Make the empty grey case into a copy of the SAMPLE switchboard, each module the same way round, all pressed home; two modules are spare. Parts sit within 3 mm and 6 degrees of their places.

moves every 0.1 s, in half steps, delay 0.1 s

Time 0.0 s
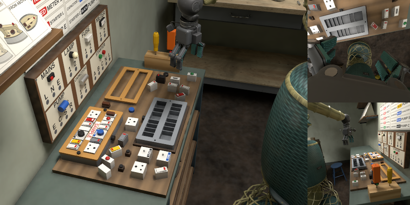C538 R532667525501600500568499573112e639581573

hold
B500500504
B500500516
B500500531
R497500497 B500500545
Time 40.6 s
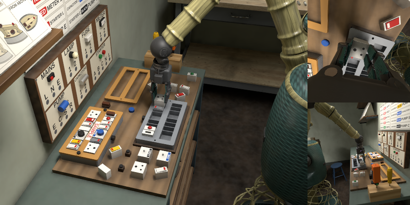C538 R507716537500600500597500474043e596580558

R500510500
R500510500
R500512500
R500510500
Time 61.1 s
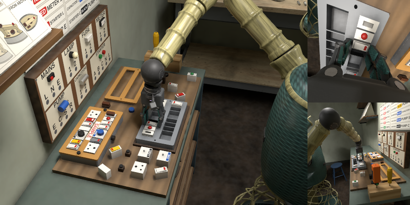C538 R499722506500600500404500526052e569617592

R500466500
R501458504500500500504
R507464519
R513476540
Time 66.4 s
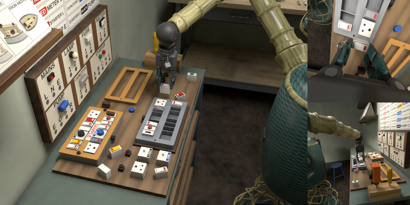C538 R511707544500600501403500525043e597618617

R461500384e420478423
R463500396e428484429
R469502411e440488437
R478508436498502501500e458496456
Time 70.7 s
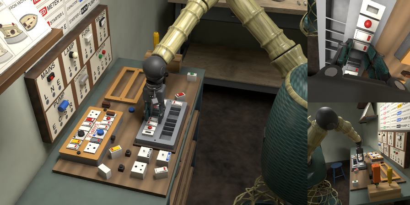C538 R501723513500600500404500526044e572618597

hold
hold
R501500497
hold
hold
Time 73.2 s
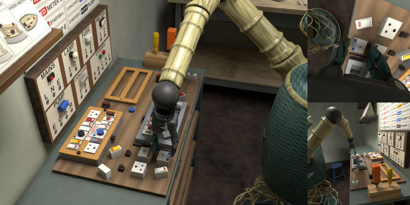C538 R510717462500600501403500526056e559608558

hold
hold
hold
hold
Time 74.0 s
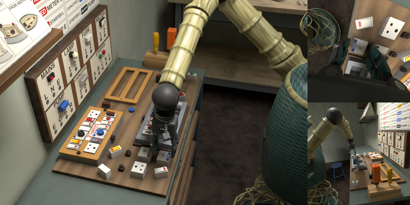C538 R510720462500600500403500526056e557610558

R500526500
R500518500
R500510500
R502506499
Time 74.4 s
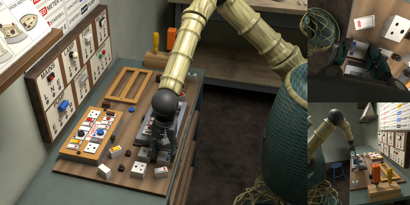C538 R510725462500600500403500526056e556611557

hold
R500500500
R500498500500500500474
hold
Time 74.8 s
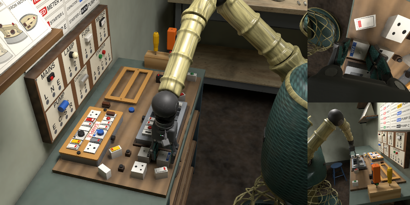C538 R510726462500600500403500526056e556611557

R500500500
hold
hold
hold
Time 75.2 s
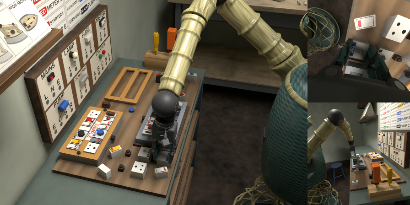C538 R510726462500600500403500526043e556611557

R500492500
R500480504
R498460518e517490528
R497444537e528488545
R492436565e539486564
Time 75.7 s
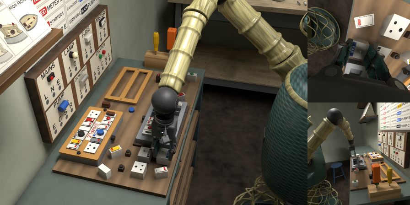C538 R510721463500600500403500526043e558610560

R488436588e547488581
R485448608e551496590
R485466619e549506591
R482482624e546512589
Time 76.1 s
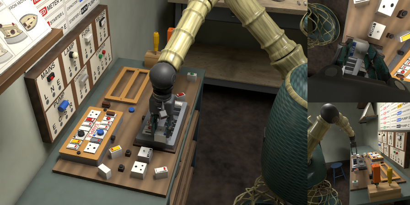C538 R507709481500600500403500526043e568608576

R483492621e544516584
R484498613e541520574
R486502599e536520561
R489508573e524516542
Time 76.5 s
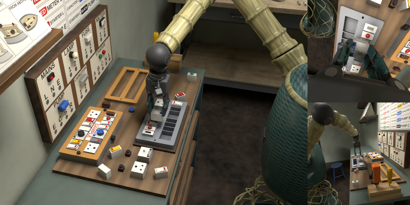C538 R504706507500600499403500526043e577611595

R494516547e512514527
R496528525
R497538510
R500536500
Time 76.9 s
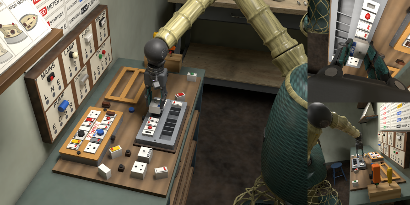C538 R502709519500600500403500526043e581615602

R501526497
R502512499
R500504500
hold
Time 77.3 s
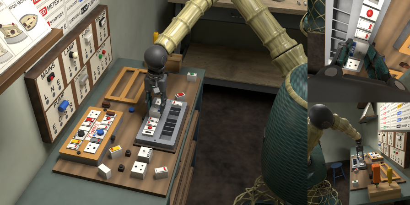C538 R502715519500600500403500526043e579616602

R500500500
hold
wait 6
R500504500
R500508500
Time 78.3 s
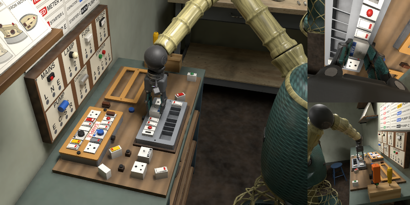C538 R502716519500600500403500526043e579616602

R502510499
R501510497
R501510497
R500510500
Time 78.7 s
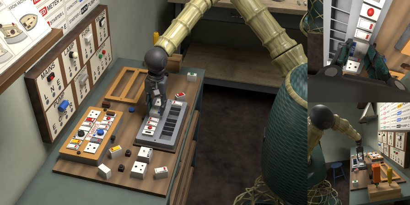C538 R502718519500600500403500526043e578617601

R500512500
R500512500e493510505
R500510500
R500510500
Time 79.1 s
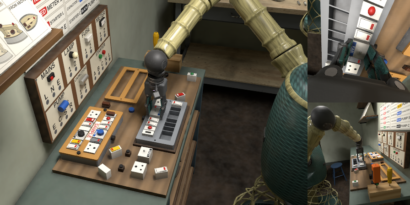C538 R502721519500600500403500526043e577618602

R502512499
R502512499
R500510500
hold
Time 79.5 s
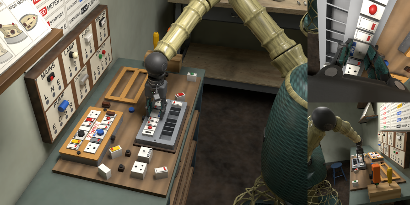C538 R502723519500600500403500526043e576619602

hold
R500502500500500500510
R500500500500500500509
hold
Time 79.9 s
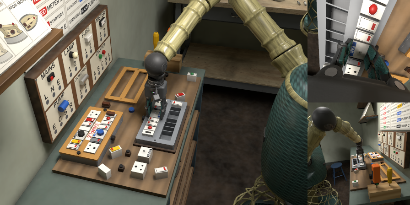C538 R502723519500600500403500526051e576619602

hold
hold
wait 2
R502490499
R502480499
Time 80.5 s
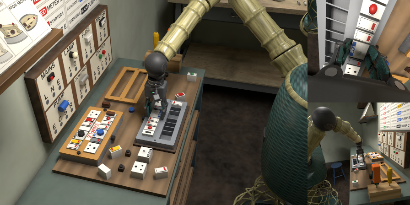C538 R502723519500600500403500526052e576619602

R500466500500502500500
R501460504500504500478e517488506
R513464517500512500500e529488515
R525476533500522500500e541486523
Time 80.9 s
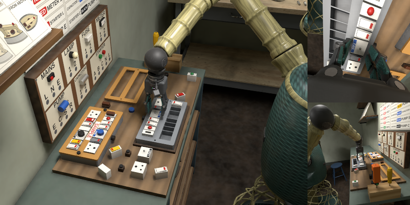C538 R503716520500600500404500528040e581616603

R542488555500538500500e559482533
R557496573500552500500e578482543
R570500589500562500500e594484550
R574500594499564498500e602486551
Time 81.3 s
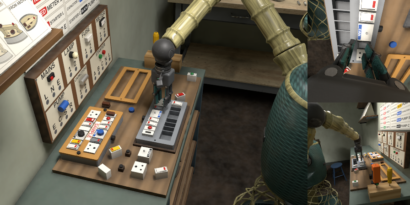C538 R511714530500600500414500552030e591613609

R567504588501560497500e594492546
R559510578501554497500e582498538
R545514558502542499500e559500527
R531512537502528499500
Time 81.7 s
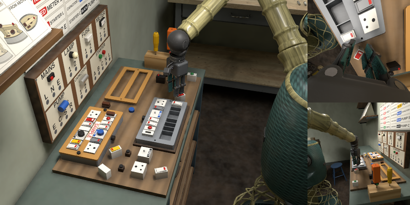C538 R525715549500600499445500583030e612612620

R516508520501514497500
R505504509501506497500
hold
hold
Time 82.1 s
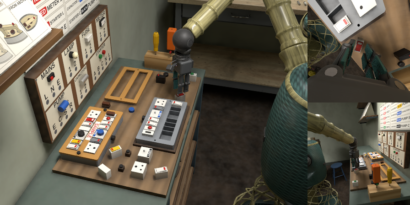C538 R530717555500600499457501590030e617612623

hold
R500512500
R501524502
R501532502
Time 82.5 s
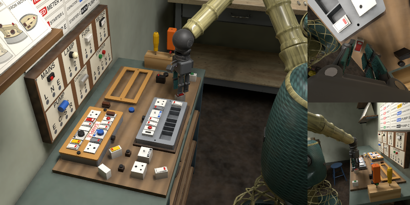C538 R530718555500600500457500590030e617612622

R503532501
R502526499
R500518500e493508503
R500510500e497508503
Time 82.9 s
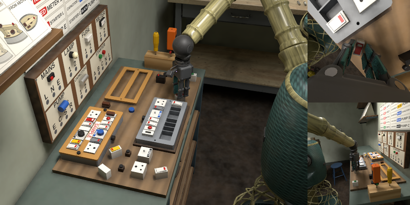C538 R530724555500600500457500590030e614613622

Re499504503
hold
R499500498500500500479
hold
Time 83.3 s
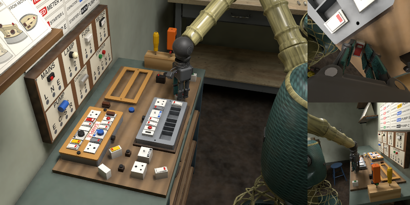C538 R530726555500600500457500590030e614614623

hold
hold
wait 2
R500490500
R499478498
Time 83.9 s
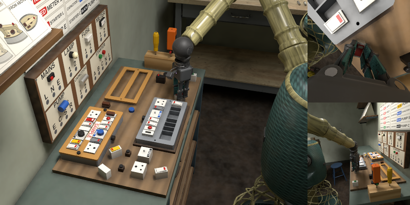C538 R530726555500600500457500590022e614614623

R498460488501504502500
R495446474500510500500e508476482
R486436452500516500500e493464464
R480438429500524500500e475452443
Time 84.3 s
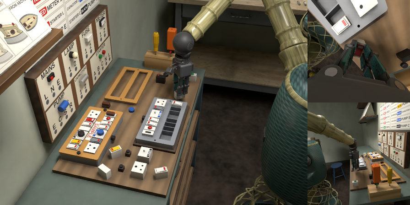C538 R529718553500600500460500592022e616611621

R473452405502532499500e455444421
R469470390499538498500e442444407
R469486382497542499500e436448396
R468494380498542501500e436454392
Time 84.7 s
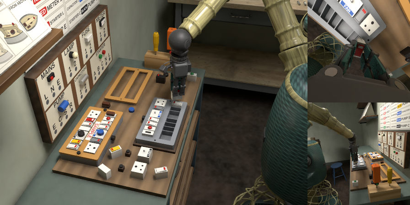C538 R524708534500600501482499598022e607599604

R469504383498542501500e438462391
R469512388498540501500e440470392
R475526409498532501500e447484409
R482536430498524501500e454494428
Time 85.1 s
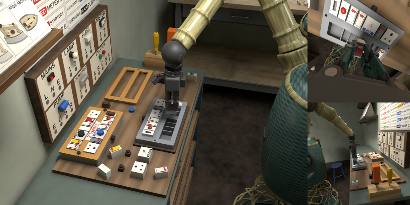C538 R518708509501600501513499599022e593590580

R488534457499516503500e466500455
R495526481499508503500e480504480
R500514494e491504493
R500506500
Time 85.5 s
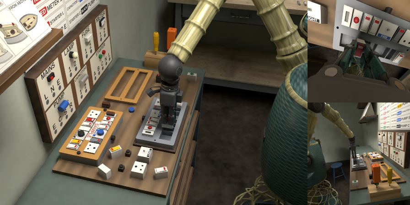C538 R515715498500600501526499597022e585590568

hold
hold
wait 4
R502500499
R504502499
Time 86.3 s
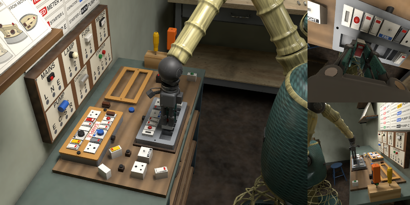C538 R515716498500600500526500597022e585590568

R506506498502500499500
R504506499
R501508497
R500508500
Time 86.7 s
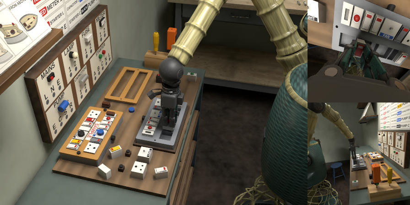C538 R516717498500600501526499597022e585590567

R500510500
R500512500
R500512500
R500512500
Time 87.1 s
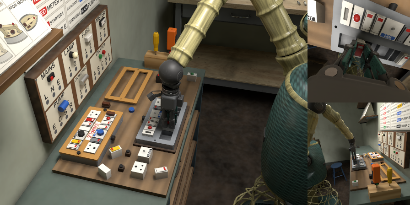C538 R516719498500600501526499597022e584590567

R502512499
R502512499
R501510497
R499510498
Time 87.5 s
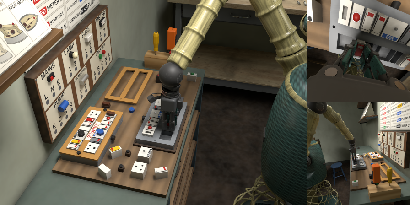C538 R516722498500600501526499597022e582591566

R500510500
R500510500
R500506500
R500500500
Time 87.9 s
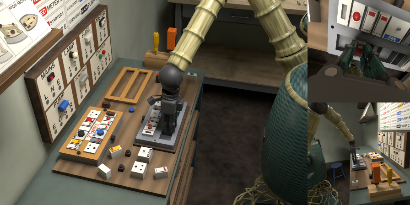C538 R516724498500600501526499597022e581591565

hold
hold
hold
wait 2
R500500500500500500510
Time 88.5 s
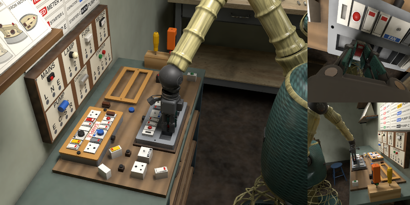C538 R516724498500600501526499597022e581591565

R500500500500500500508
hold
R499498498
hold
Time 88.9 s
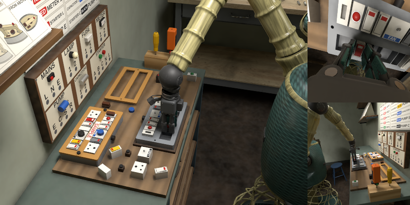C538 R515724498500600501526499597030e581591565

hold
hold
R500492500
R500480500
R501466497
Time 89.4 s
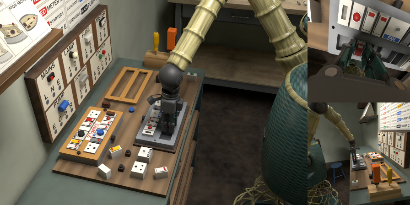C538 R515722498500600501526499597030e582591565

R500460494500502500526
R497468480500512500500
R493480458500524500500e499488462
R488490428500538500500
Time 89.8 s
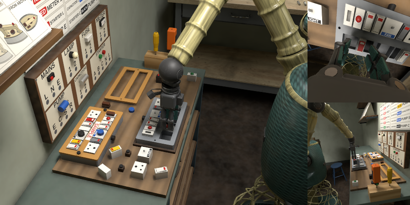C538 R515715495500600501532499595056e585588564

R486496405499552498500
R486498388500560500500
R485498380500566500500e492486364
R484500378498568501500e495496365
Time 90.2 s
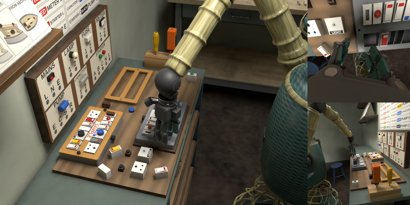C538 R512714474501600501566499575056e583584542

R480500379498568501500e500500368
R485506390498562501500e491512395
R488510406498552501500e476522441
R491512435498538501500e468526478
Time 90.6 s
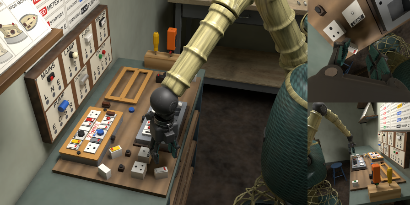C538 R509715449501600501593499536056e581585515

R492510460498524501500e470520499
R496508478498512501500e476514511
R499504492e485508516
Re492504514
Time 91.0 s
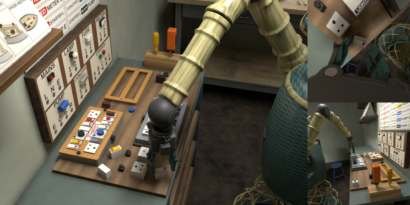C538 R508717441501600500598499521056e575590512

hold
hold
hold
hold
R500512500
